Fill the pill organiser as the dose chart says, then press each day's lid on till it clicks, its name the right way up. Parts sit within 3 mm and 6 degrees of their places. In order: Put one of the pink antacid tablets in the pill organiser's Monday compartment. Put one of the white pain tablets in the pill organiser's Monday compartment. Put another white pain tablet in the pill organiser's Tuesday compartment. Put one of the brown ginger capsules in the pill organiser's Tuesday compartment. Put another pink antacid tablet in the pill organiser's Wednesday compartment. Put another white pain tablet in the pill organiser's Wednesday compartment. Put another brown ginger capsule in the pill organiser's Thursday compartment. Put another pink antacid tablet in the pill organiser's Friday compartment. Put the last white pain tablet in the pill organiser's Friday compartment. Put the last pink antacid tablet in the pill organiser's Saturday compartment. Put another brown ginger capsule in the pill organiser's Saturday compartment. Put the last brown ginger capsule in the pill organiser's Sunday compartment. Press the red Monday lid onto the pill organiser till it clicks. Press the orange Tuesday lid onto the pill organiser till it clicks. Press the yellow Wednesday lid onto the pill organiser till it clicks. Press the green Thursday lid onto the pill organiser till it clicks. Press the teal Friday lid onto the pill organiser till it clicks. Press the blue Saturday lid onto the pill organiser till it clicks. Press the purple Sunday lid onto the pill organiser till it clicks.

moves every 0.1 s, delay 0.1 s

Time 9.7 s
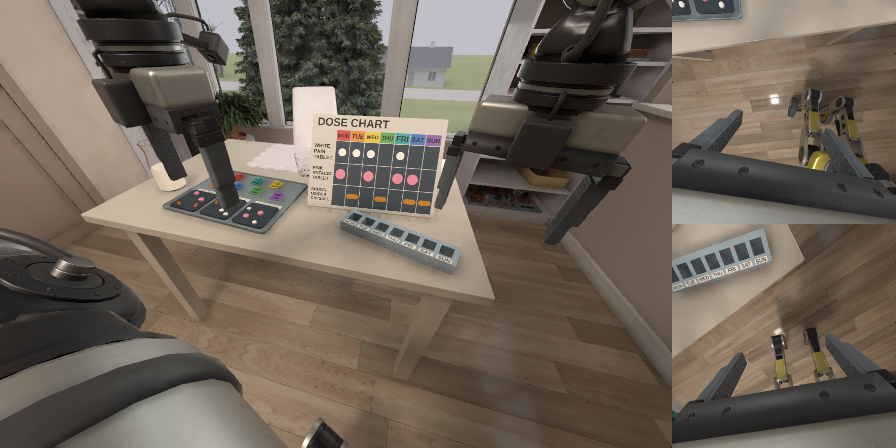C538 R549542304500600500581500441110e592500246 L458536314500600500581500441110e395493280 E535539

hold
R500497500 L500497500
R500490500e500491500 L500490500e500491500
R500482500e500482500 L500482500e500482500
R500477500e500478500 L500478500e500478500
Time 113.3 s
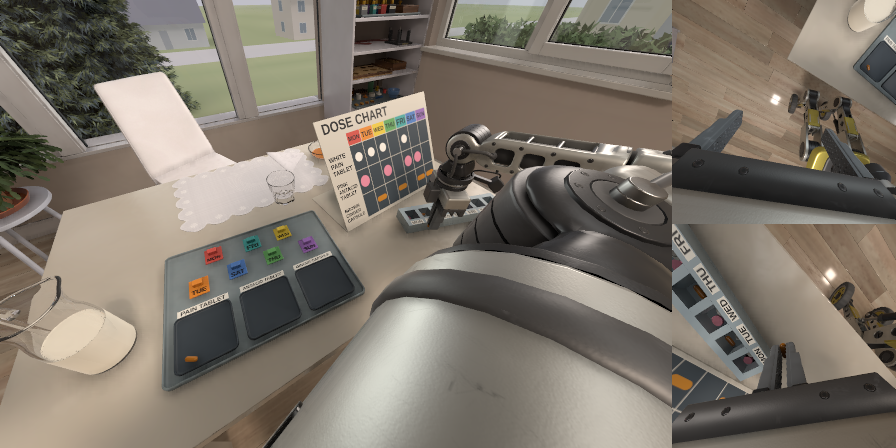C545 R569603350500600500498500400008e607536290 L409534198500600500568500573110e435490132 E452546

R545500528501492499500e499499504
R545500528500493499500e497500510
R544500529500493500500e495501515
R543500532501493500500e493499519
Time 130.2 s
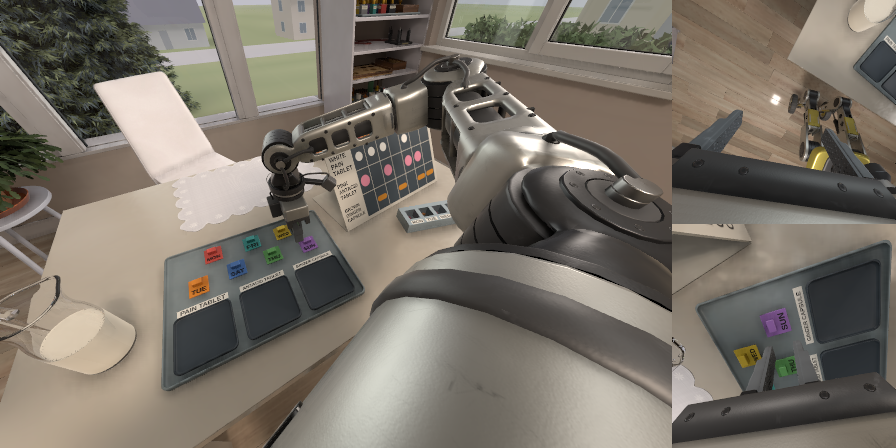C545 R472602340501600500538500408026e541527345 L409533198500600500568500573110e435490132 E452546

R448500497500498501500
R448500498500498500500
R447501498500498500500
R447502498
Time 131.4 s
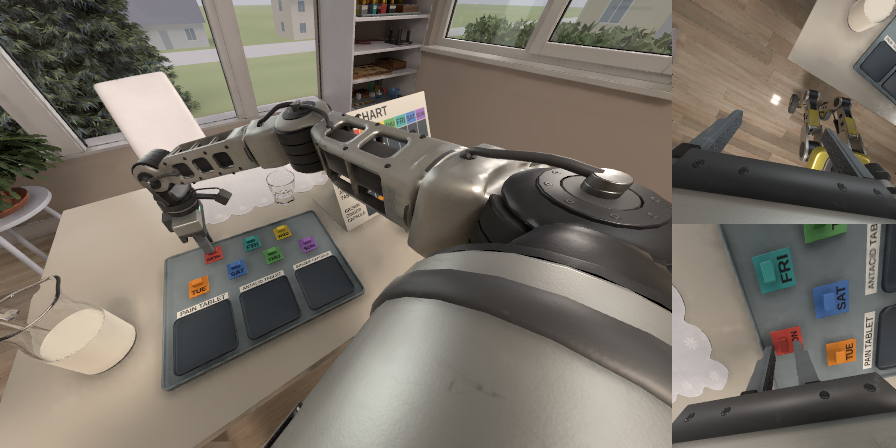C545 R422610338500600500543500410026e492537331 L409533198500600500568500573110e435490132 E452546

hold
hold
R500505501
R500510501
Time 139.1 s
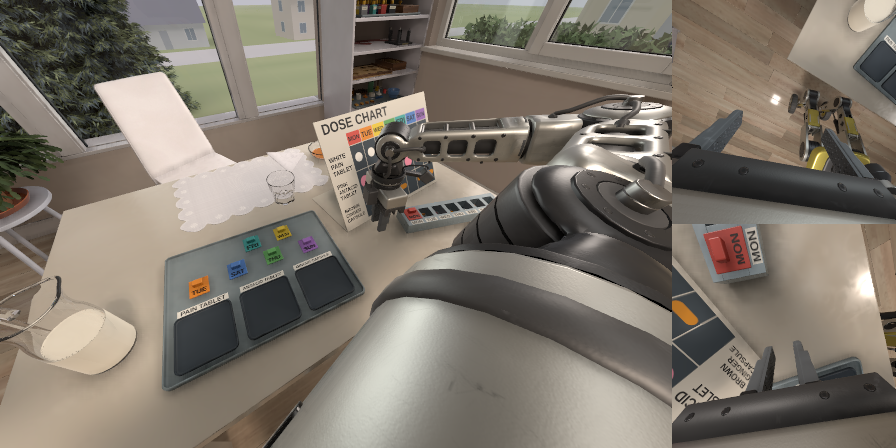C545 R523603346500600500529499404026e590532322 L409533198500600500568500573110e435490132 E452546

R450500478500498501500
R449500480499498500500
R449500481499497500500
R448500483500497501500e446490525
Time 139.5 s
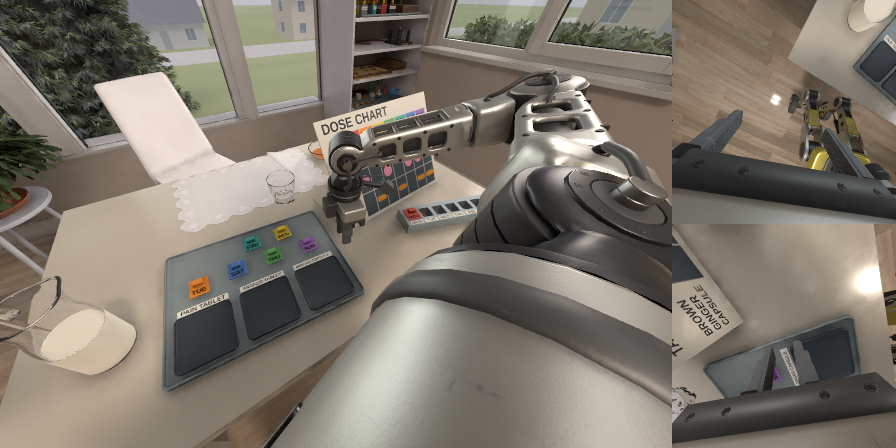C545 R501603337500600499532499405026e570529337 L409533198500600500568500573110e435490132 E452546

R448500483500498501500
R448499484500498500500
R448500484500497500500
R447501485500497501500
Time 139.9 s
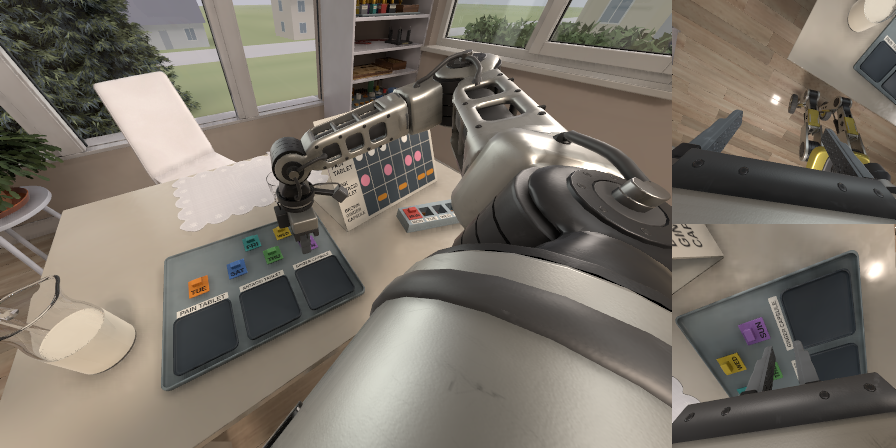C545 R477602330501600499536499407026e544525345 L409533198500600500568500573110e435490132 E452546

R447500485500497501500
R447500486
R447500486500498500500
R447501486500497501500
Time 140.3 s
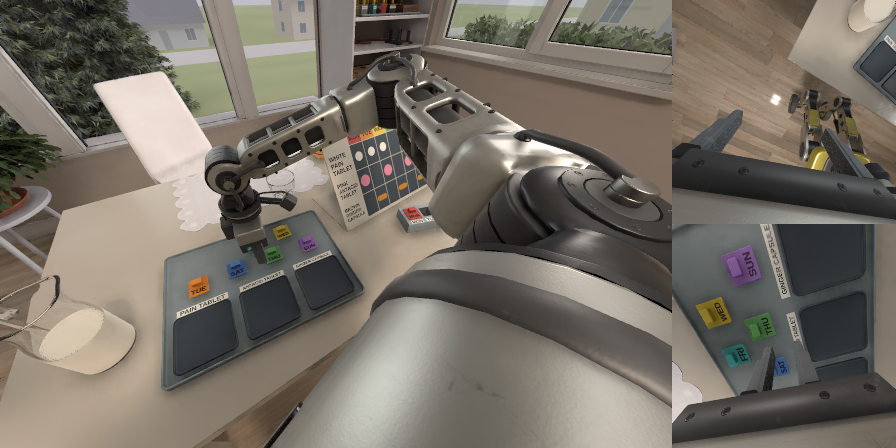C545 R453602324501600499539499408026e519526344 L409533198500600500568500573110e435490132 E452546

R448502486500497501500e450502483
R449504486500497500500
R451507487
R457510488500498501500
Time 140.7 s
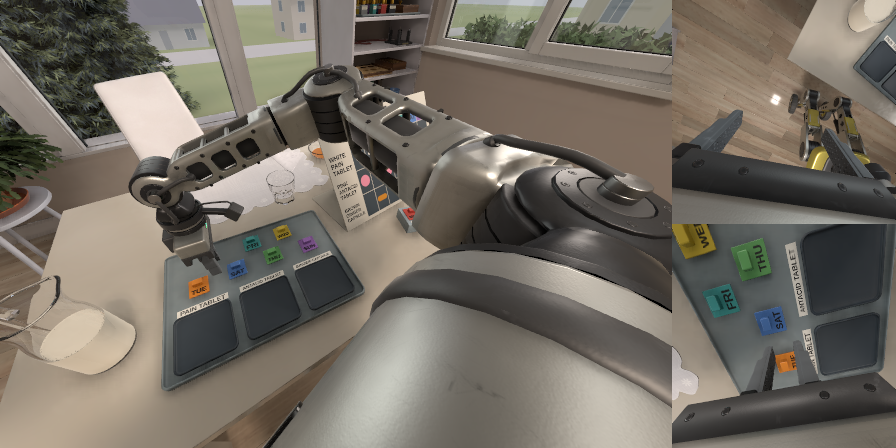C545 R430604318501600499543499409026e497529335 L409533198500600500568500573110e435490132 E452546

R471514493
R486516497
R496512500
R499506500
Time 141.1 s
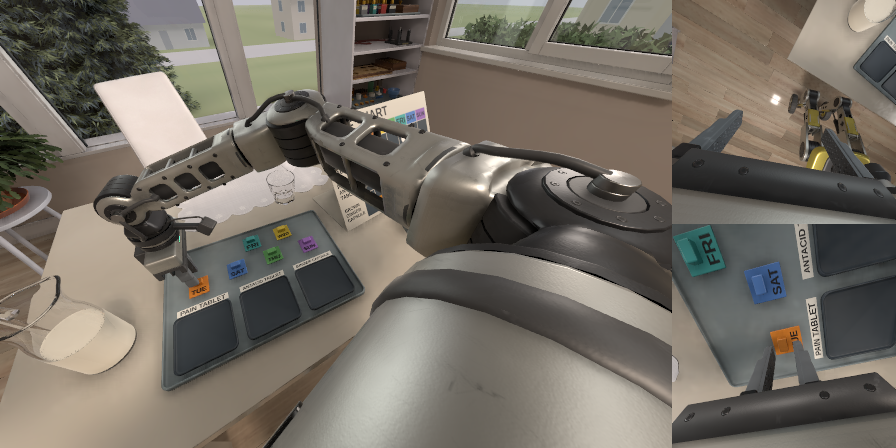C545 R422610316500600499544499410026e490534330 L409533198500600500568500573110e435490132 E452546

R500502500
hold
hold
hold
R500504501501500500500
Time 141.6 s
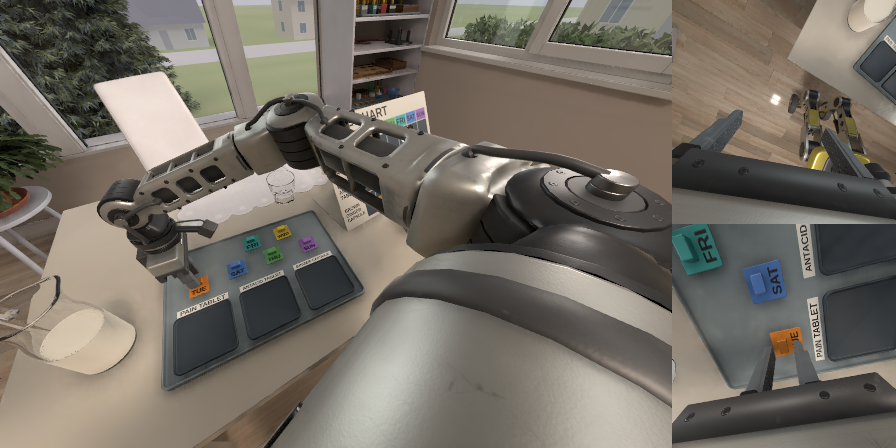C545 R422611316500600499544499410026e490534330 L409533198500600500568500573110e435490132 E452546

R500509501
R500511500
R500509500501500500497
R500506500
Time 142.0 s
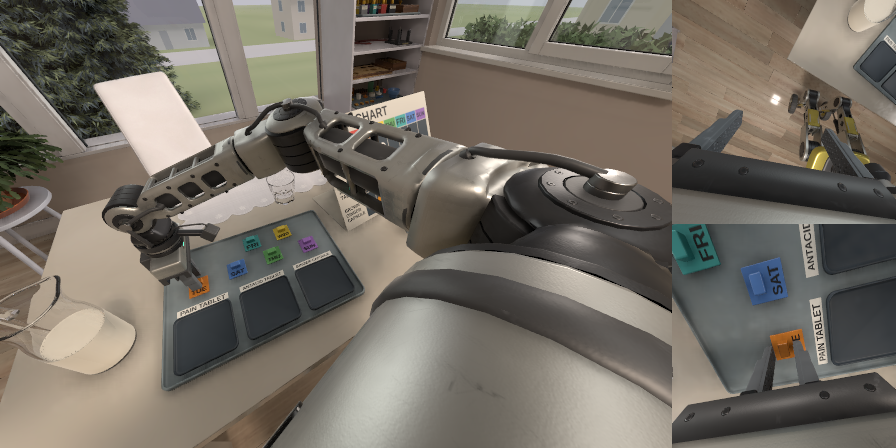C545 R422614316500600500544500410026e489536329 L409533198500600500568500573110e435490132 E452546

R500503501500500500497
hold
R500501500500500500497
hold
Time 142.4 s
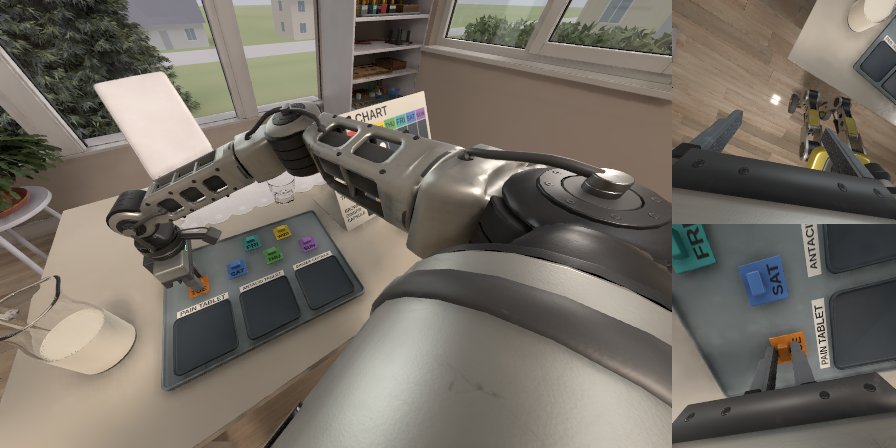C545 R422615316500600500544500410017e489537329 L409533198500600500568500573110e435490132 E452546

R500500500500500500497
hold
R500500500500500500497
hold
R501495500500500500497
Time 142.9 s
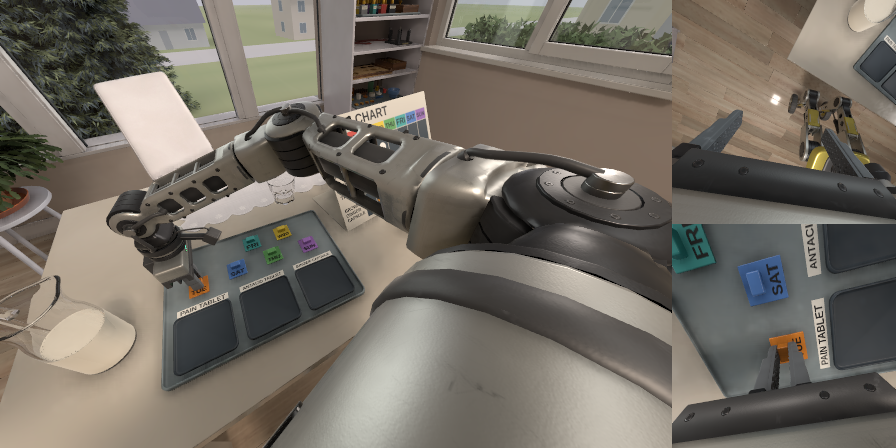C545 R422616316500600500544500410013e489537329 L409533198500600500568500573110e435490132 E452546

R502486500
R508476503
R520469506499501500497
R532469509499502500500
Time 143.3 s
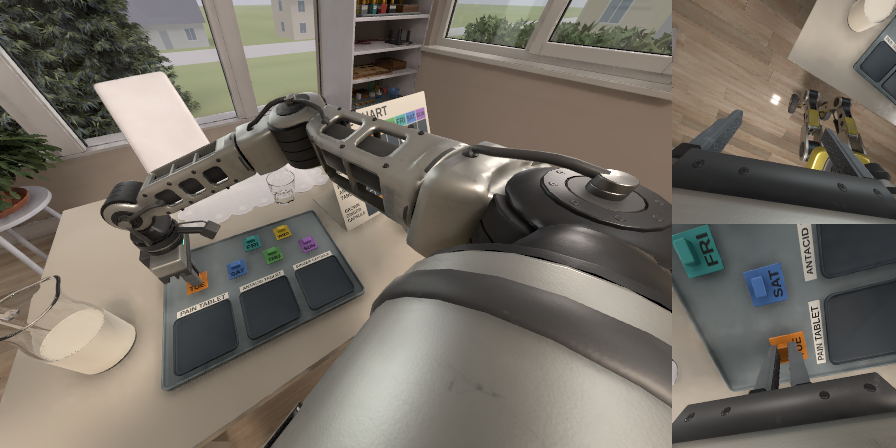C545 R425608317500600500544500410013e494531333 L409533198500600500568500573110e435490132 E452546

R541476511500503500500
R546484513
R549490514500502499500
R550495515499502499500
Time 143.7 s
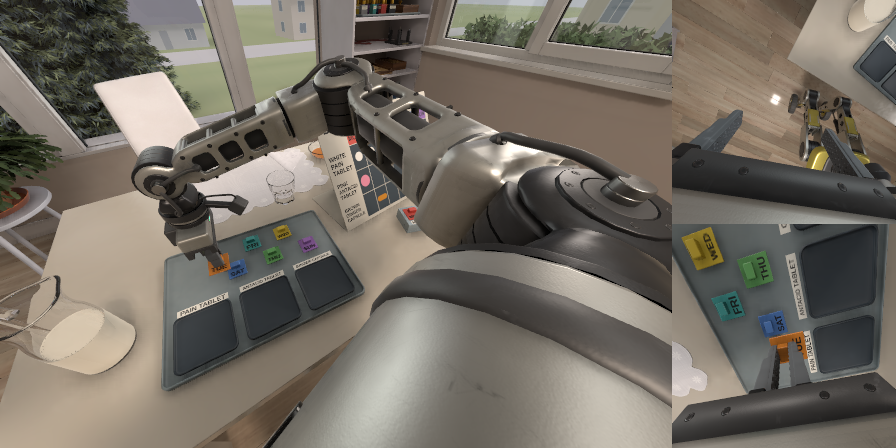C545 R444598322499600500541501409014e514525342 L409533198500600500568500573110e435490132 E452546

R550498515499502499500e548493511
R551500515500503499500
R550500515
R550500516500502500500
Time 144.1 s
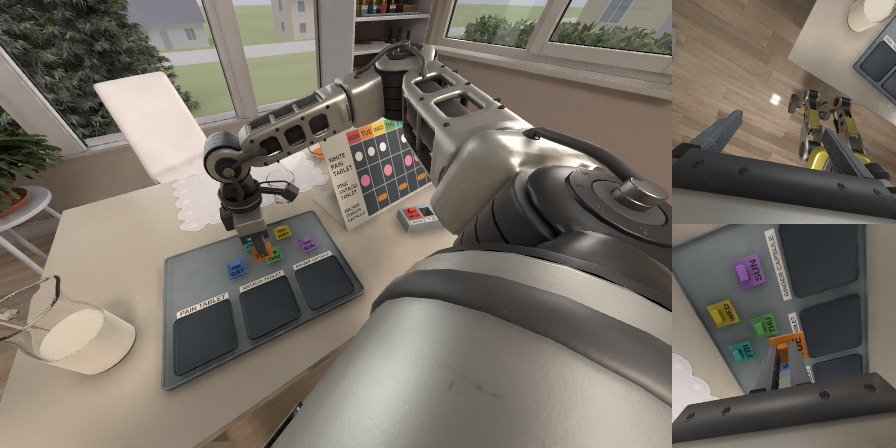C545 R466597328500600500537500407013e537523345 L409533198500600500568500573110e435490132 E452546

R549500516500502500500
R549500517500502499500
R549500518500502499500
R549500519500502499500
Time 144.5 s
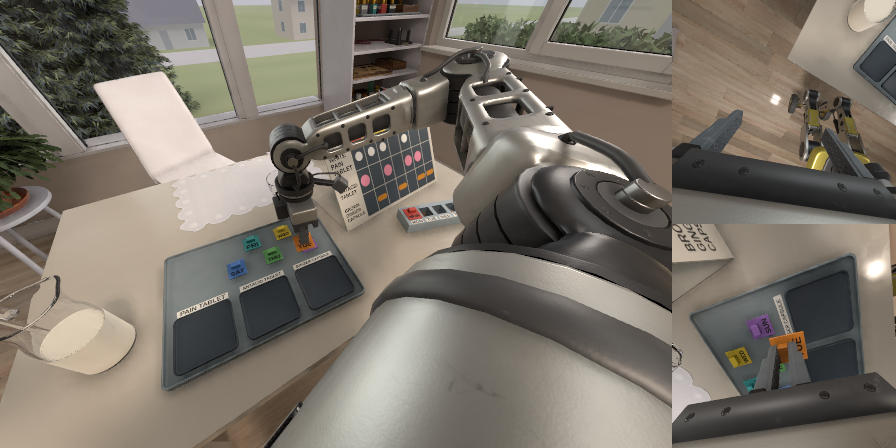C545 R488597335500600500534500406013e562526341 L409533198500600500568500573110e435490132 E452546

R548500519500503499500
R548500520
R548500521500502500500
R547500521500503500500
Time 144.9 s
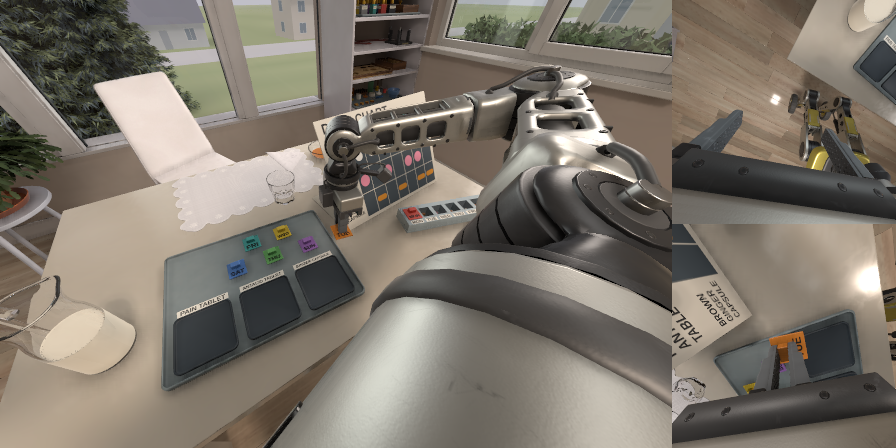C545 R510597343500600500531500405013e583530329 L409533198500600500568500573110e435490132 E452546

R547501522
R547501523500502499500
R547500523500502499500e521510474
R546500523500502500500
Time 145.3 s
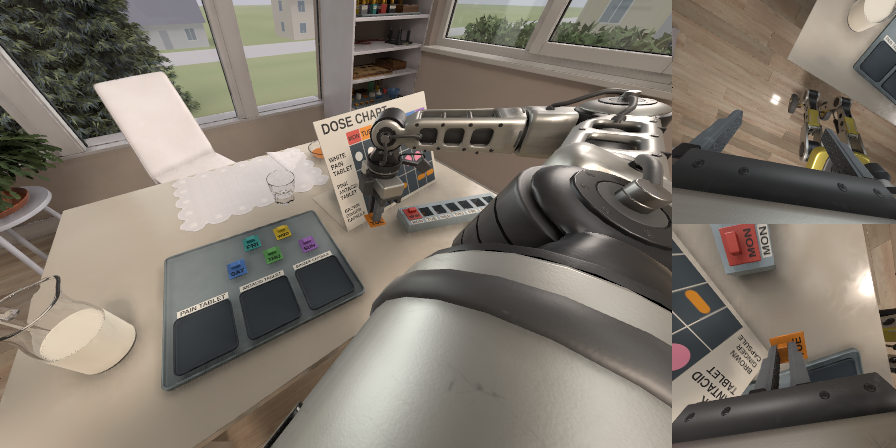C545 R532597353500600499528500404013e595534316 L409533198500600500568500573110e435490132 E452546

R545501524500502500500
R546501524500502499500
R546502524501502499500e508503487
R544504523501502500500e506506489
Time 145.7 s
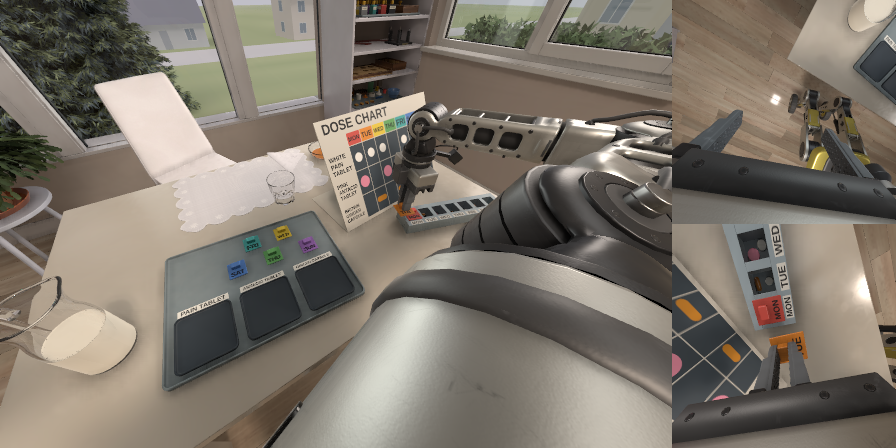C545 R552598363500600499525499403013e600536308 L409534198500600500568500573110e435490132 E452546

R540505521500502500500
R530509515
R516513508
R505513503
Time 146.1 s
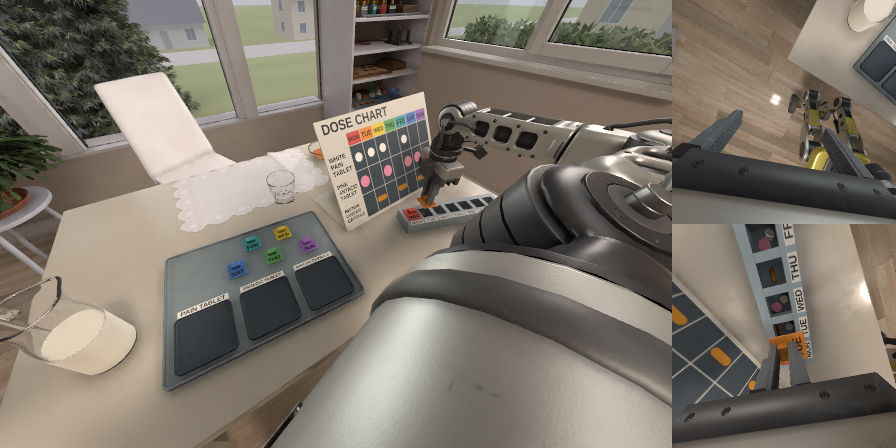C545 R568601370500600499522499403013e601537307 L409534198500600500568500573110e435490132 E452546

R500508501
R499504500
hold
hold
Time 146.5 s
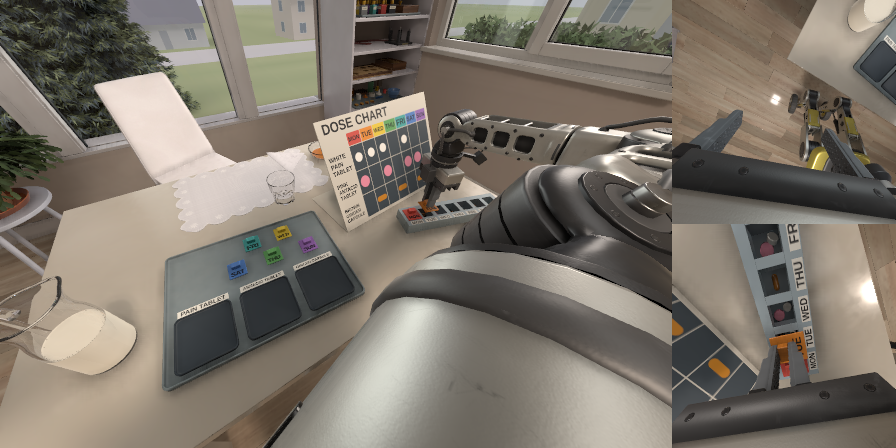C545 R569605371500600499522499403013e600537308 L409534198500600500568500573110e435490132 E452546

hold
R500505500501501500500
R500510500
R500510499
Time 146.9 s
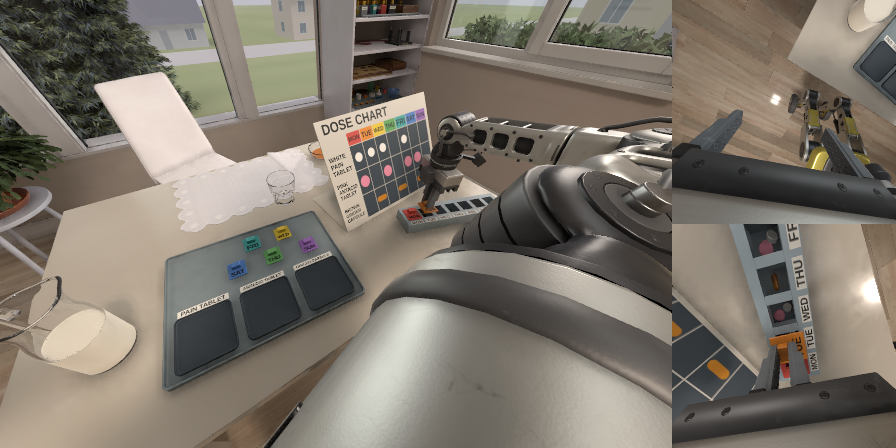C545 R569607371500600500522500402013e600537308 L409534198500600500568500573110e435490132 E452546

R500508500
R500508500
R500510500
R500513500e499503501
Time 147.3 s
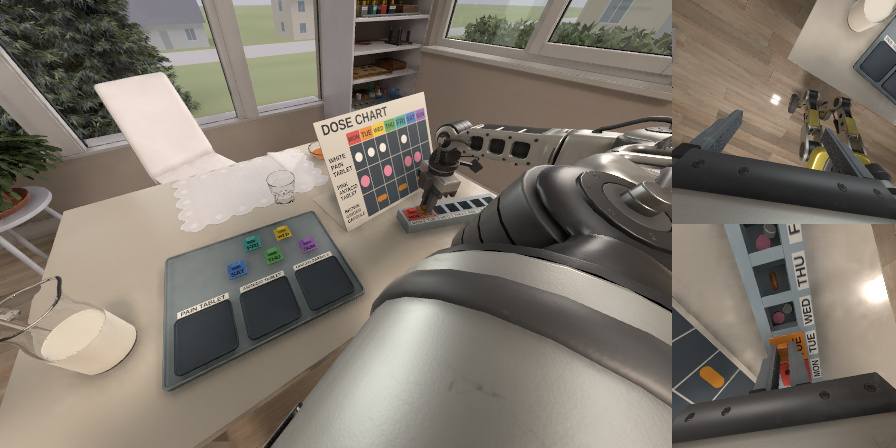C545 R568610371500600501522501402013e600536309 L409534198500600500568500573110e435490132 E452546

R500519500
R501519500
hold
hold
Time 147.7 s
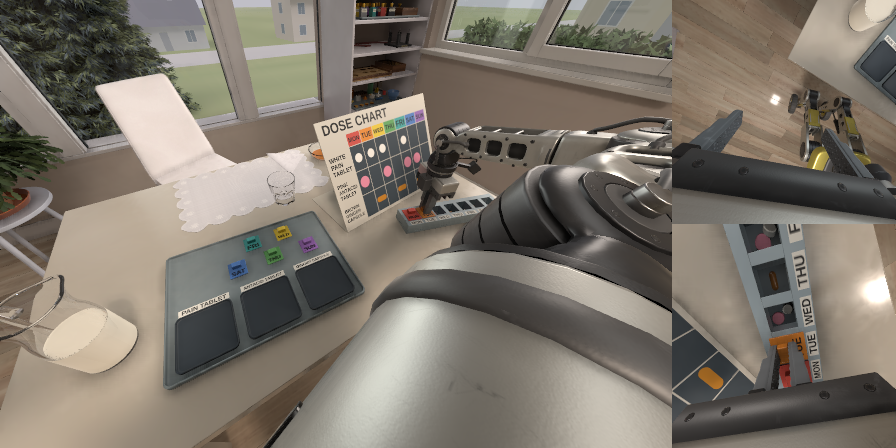C545 R569611372500600501522501402014e600537310 L409534198500600500568500573110e435490133 E452546

hold
R500509500
R501502500499501500512
R500500500
hold
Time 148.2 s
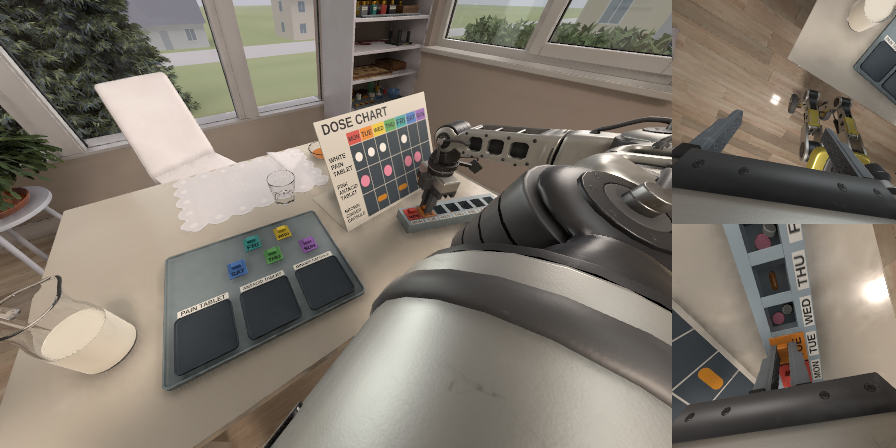C545 R569610371500600500521500402026e600537309 L409533198500600500568500573110e435490132 E452546

hold
R500499500
R499492499
R495484495
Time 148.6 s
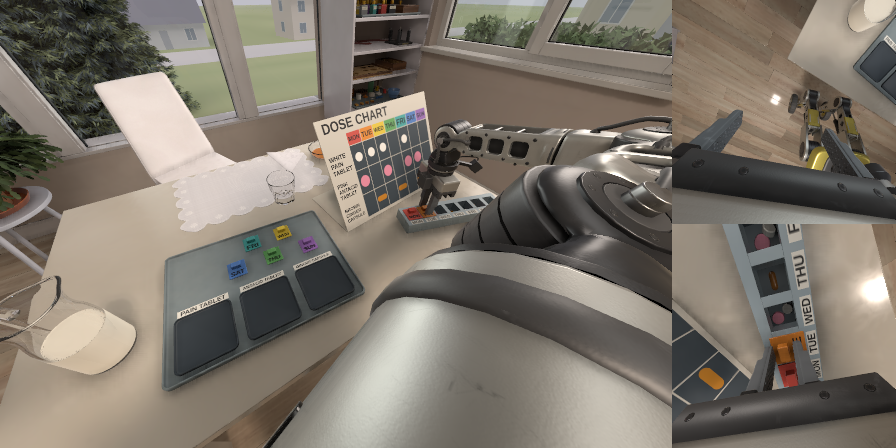C545 R568609371500600500521500402026e600536308 L409533198500600500568500573110e435490132 E452546

R481483483500498500500e504504492
R468487472500497500500
R462493466500497500500
R461497464500497500500
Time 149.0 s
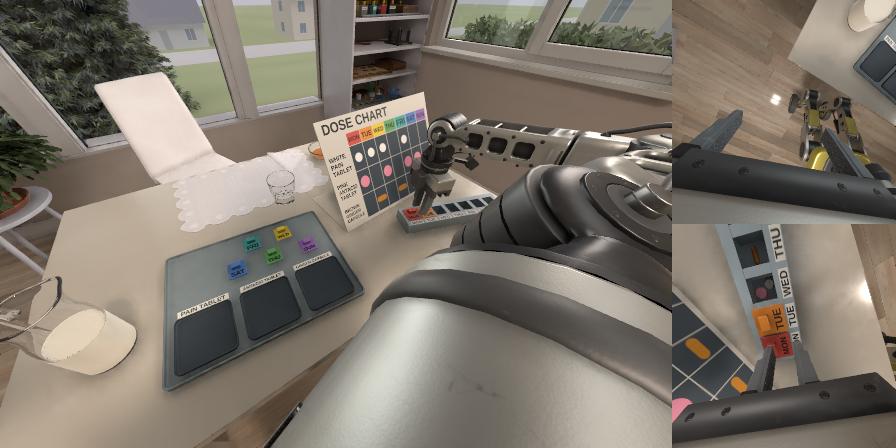C545 R556603360501600500524500403026e602537305 L409534198500600500568500573110e435490132 E452546

R460498465500497501500e497501504
R459499465499497501500e495501509
R457500468499497500500e489498519
R455501471500497500500
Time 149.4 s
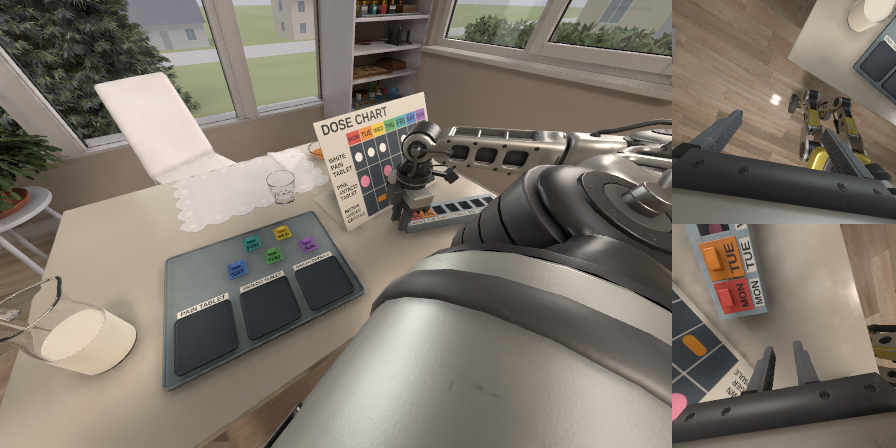C545 R537602345500600500529500404026e599536310 L409533198500600500568500573110e435490132 E452546

R452500478500497501500
R449500484499497501500
R448501491499497500500
R447500499500497500500
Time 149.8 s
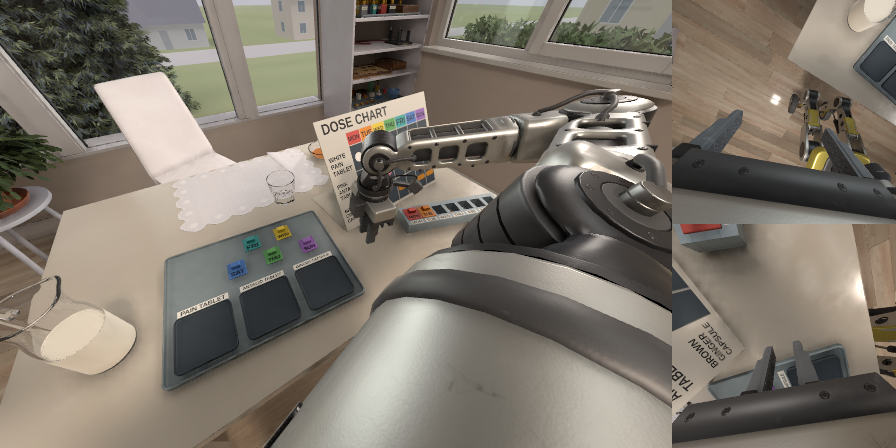C545 R515602338500600500533500406026e584531328 L409533198500600500568500573110e435490132 E452546

R447500507500497501500
R448500513500497501500e445487528
R450500518500497500500e446487522
R450500521500497500500
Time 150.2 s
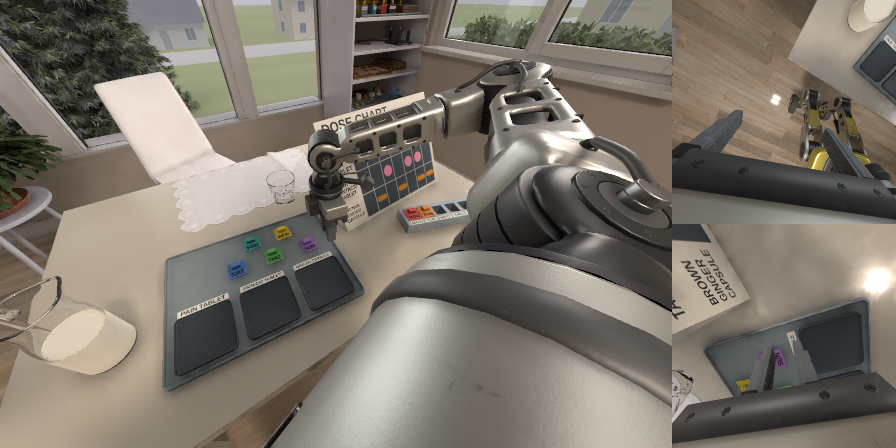C545 R492603344501600500537500407026e560525341 L409534198500600500568500573110e435490132 E452546

R451501522500496501500
R452503522500496501500
R456507521500497500500
R461511518501498500500
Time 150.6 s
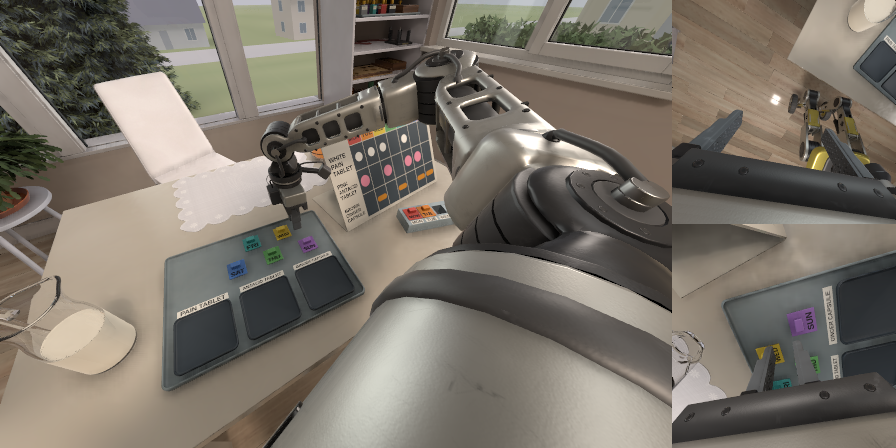C545 R471604354501600499542499409026e538525346 L409533198500600500568500573110e435490132 E452546

R475515512501499501500
R489516506
R497512503
R499506501
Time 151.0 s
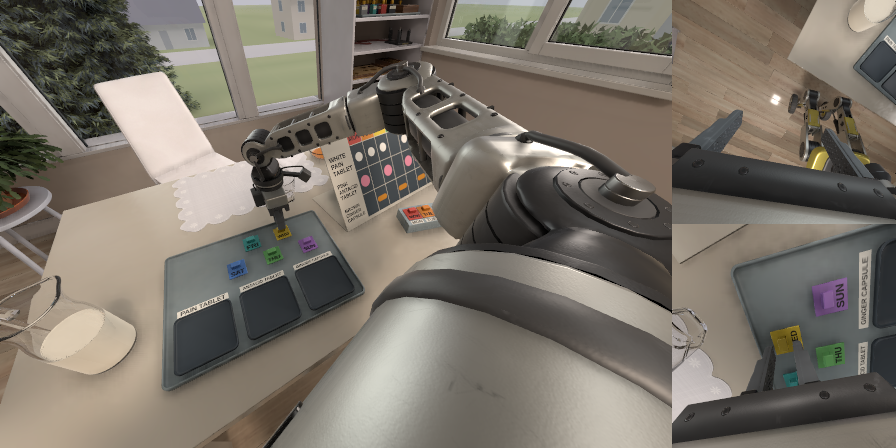C545 R463610357500600500543500410026e530529345 L409533198500600500568500573110e435490132 E452546

hold
hold
hold
hold
R501505500500499500500
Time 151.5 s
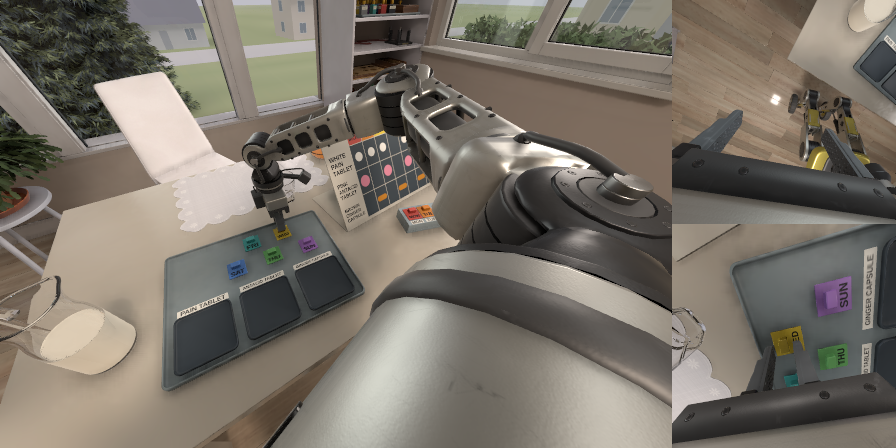C545 R464611357500600500543500410026e530529345 L409533198500600500568500573110e435490132 E452546

R501510500
R501512500
R500510500500499500497
R500506500
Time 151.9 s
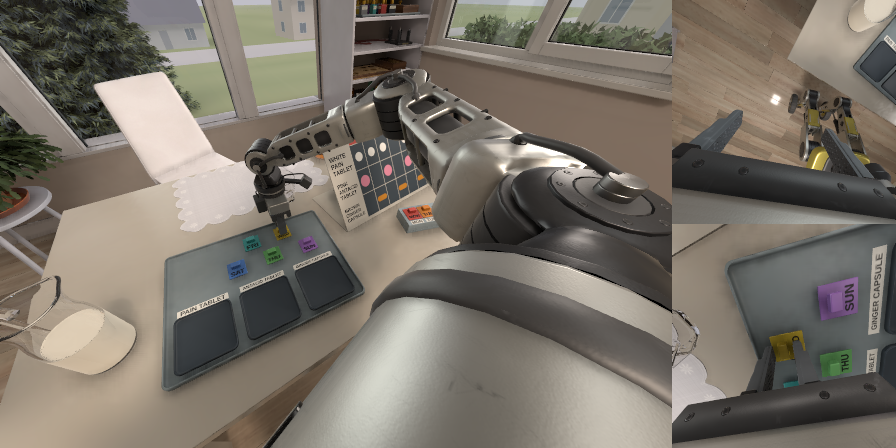C545 R464615357500600500544500410023e529531345 L409533198500600500568500573110e435490132 E452546

R500503500500500500497
hold
R500501500500500500497
hold
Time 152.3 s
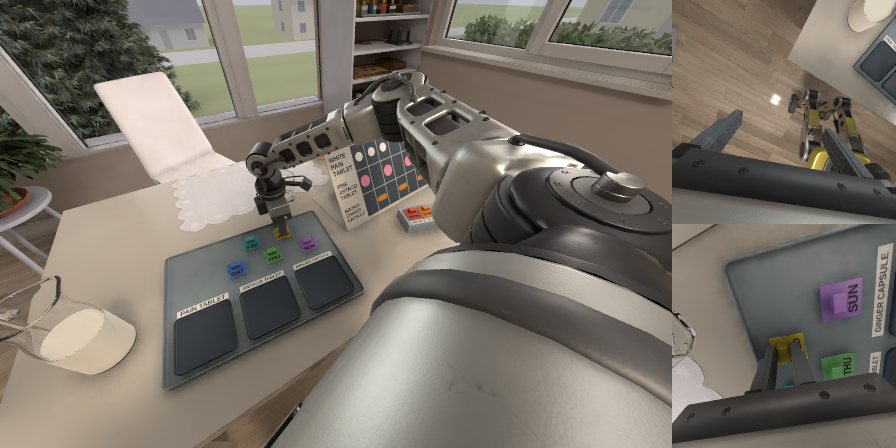C545 R464616357500600500544500410017e529532345 L409533198500600500568500573110e435490132 E452546

R500500500500500500497
hold
R500500500500500500497
R500498500
R500490499500500500497e501491501
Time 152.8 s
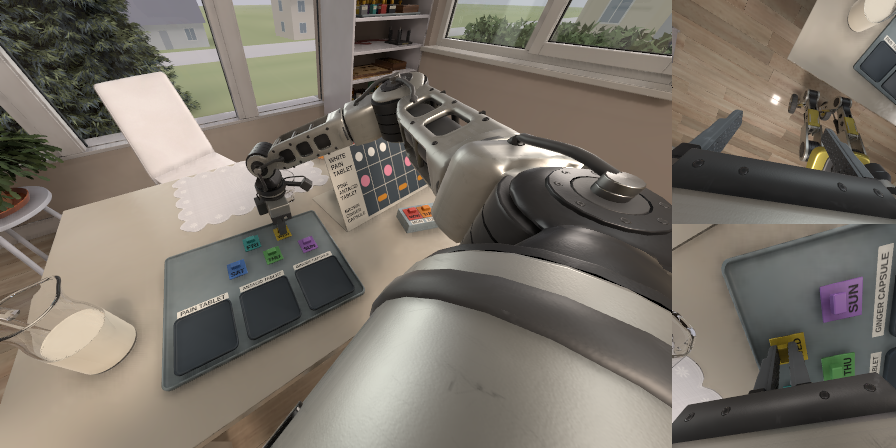C545 R464616357500600500544500410013e529532345 L409533198500600500568500573110e435490132 E452546

R502480498
R511469495500502500497
R521462490500503500500
R532468483500503500500
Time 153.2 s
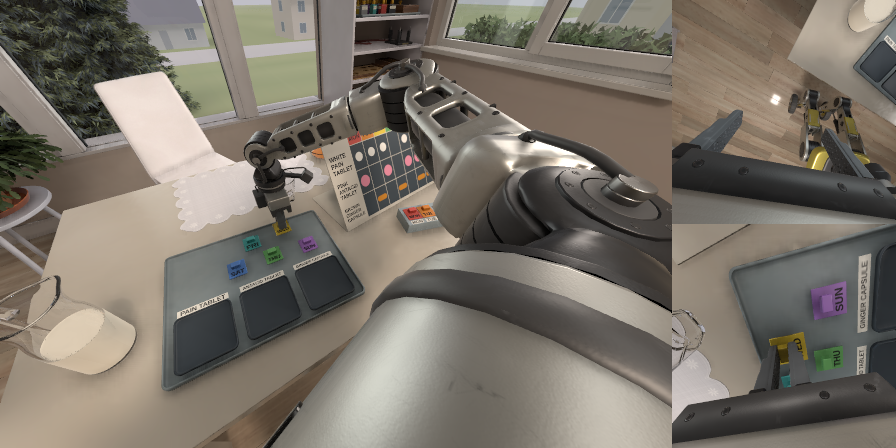C545 R467605355500600500543500410013e537524345 L409533198500600500568500573110e435490132 E452546

R541480478
R547491478499503499500
R549497480499503499500
R551500486500503499500
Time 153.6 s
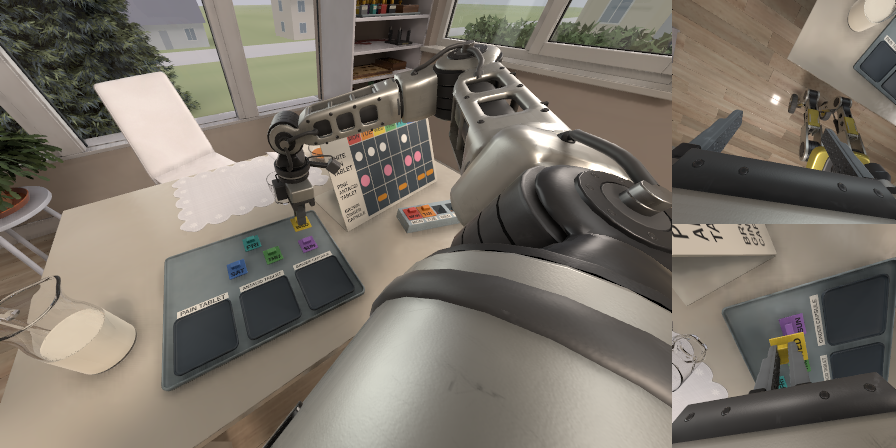C545 R485597346500600500539500408013e558524342 L409533198500600500568500573110e435490132 E452546

R553501493500503500500
R553500501499503500500
R553500507499503499500
R552500512500503499500
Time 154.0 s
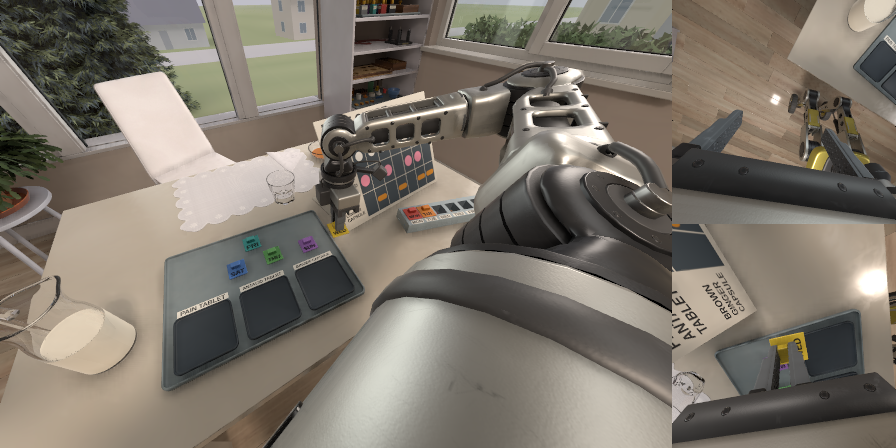C545 R509597344500600500535500406013e581530330 L409533198500600500568500573110e435490132 E452546

R552501516
R551501519500502499500e531516466
R550500521500503499500e525513469
R548500522500503500500e519509473
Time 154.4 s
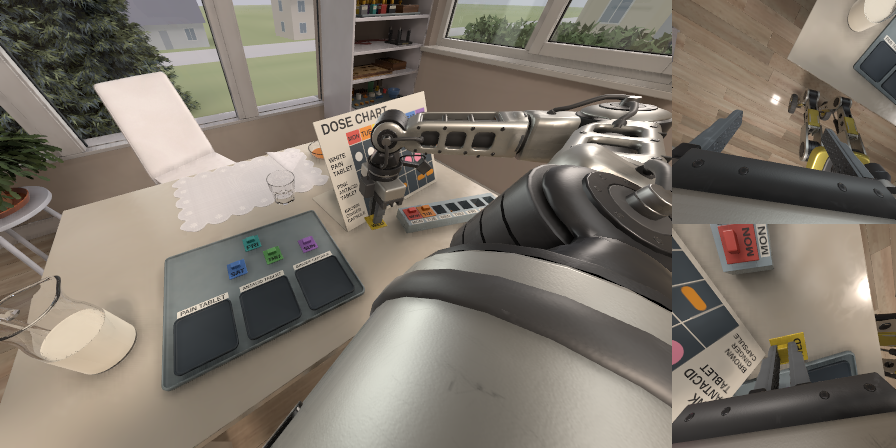C545 R532597350500600500531500405013e596536314 L409533198500600500568500573110e435490132 E452546

R548500524500503500500e515509476
R548500525500503500500
R548502524500503499500
R548502524500503499500
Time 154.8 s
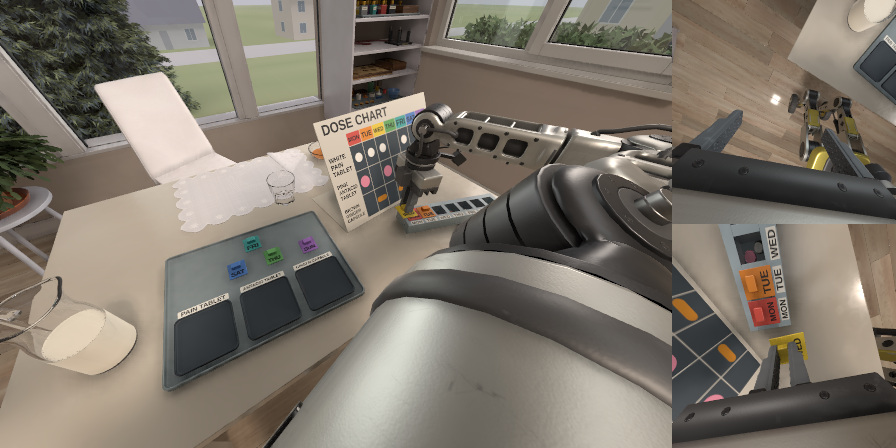C545 R554598361499600499527500404013e601539306 L409534198500600500568500573110e435490132 E452546

R547502524500503499500e503503494
R544504523501502500500e501505497
R538507520501502500500e499501502
R525511513e499499502
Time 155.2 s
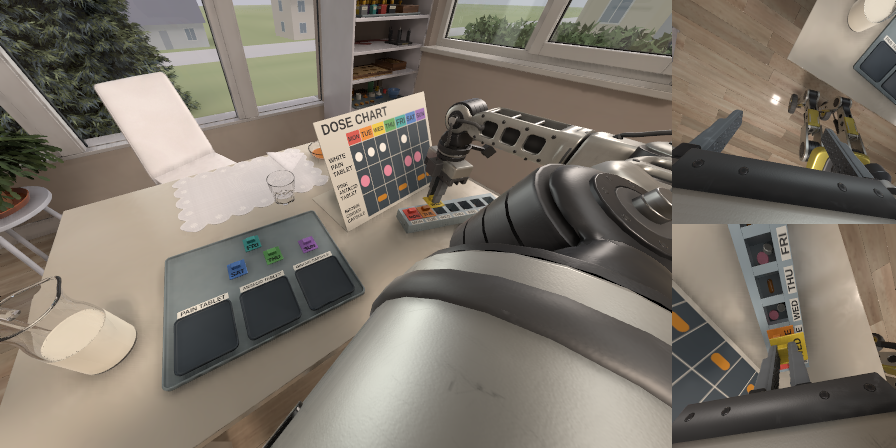C545 R574599370499600500523500403013e602540304 L409533198500600500568500573110e435490132 E452546

R510514506e498501504
R502511503
R500506501
hold
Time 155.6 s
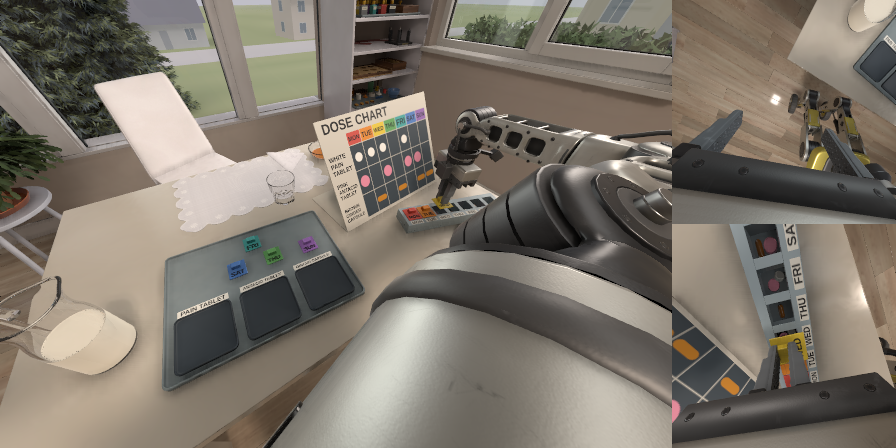C545 R579604373500600500522500402013e601540305 L409534198500600500568500573110e435490132 E452546

hold
hold
R501506500
R501511501
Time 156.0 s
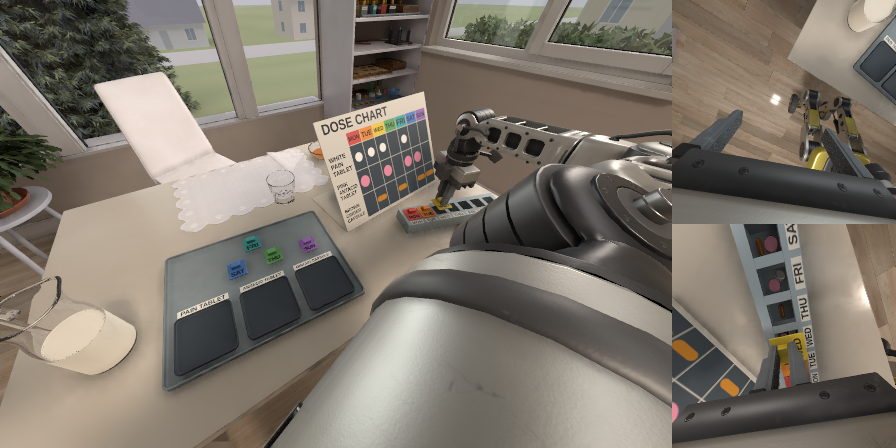C545 R579606373500600500522500402013e601540305 L409534198500600500568500573110e435490132 E452546

R501510501
R500508500
R500508500
R500510500
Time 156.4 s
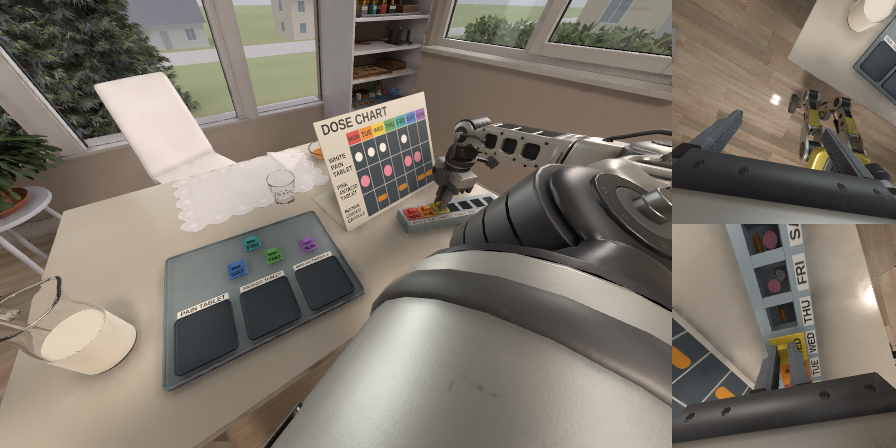C545 R579610373500600500522500402013e601540306 L409534198500600500568500573110e435490132 E452546

R500513500
R500519500
R500519500
hold
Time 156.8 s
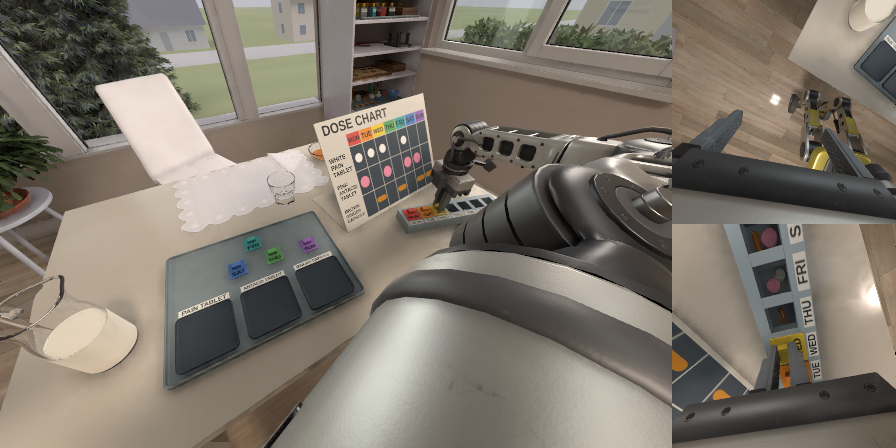C545 R580611374500600500522500402013e601539308 L409534198500600501568499573110e435490133 E452546

hold
hold
R500510500
R500502501499500501513e501504497
R500501501
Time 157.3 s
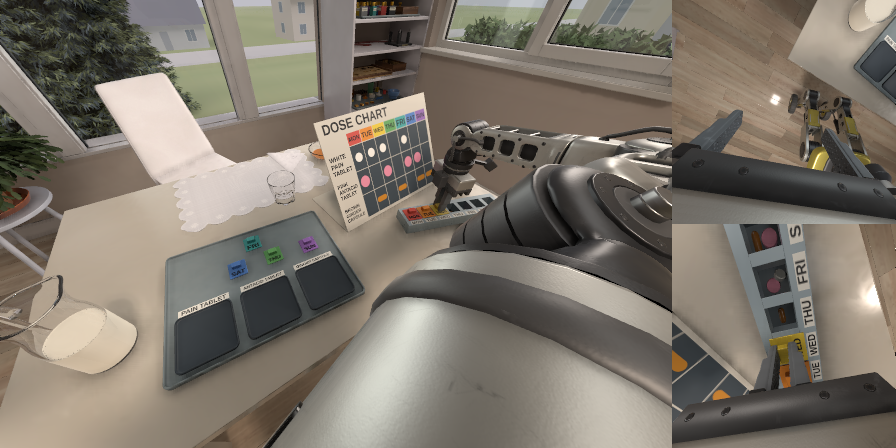C545 R579610373500600500522500402027e601540306 L409534198500600500568500573110e435490132 E452546

hold
R500501500
R500499500
R499492499
R494485497
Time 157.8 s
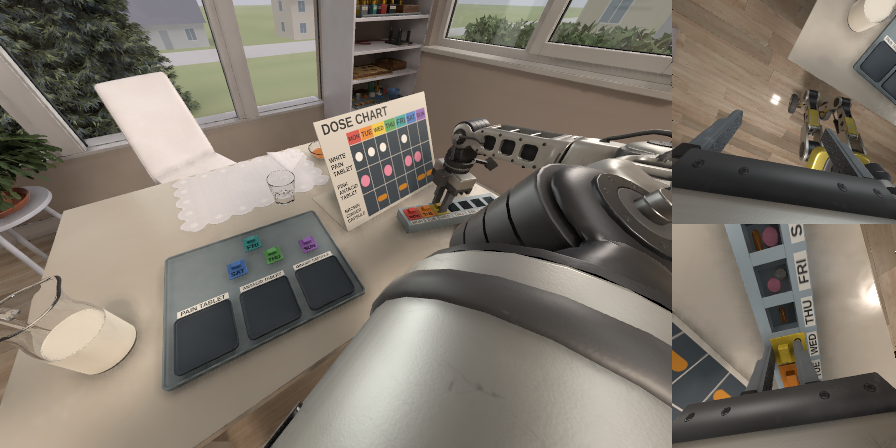C545 R579610373500600499522500402026e601540306 L409533198500600500568500573110e435490132 E452546

R480484489500499500500
R465487480500498500500e502501496
R458492476500497500500e501500498
R456496476500497500500e499499502
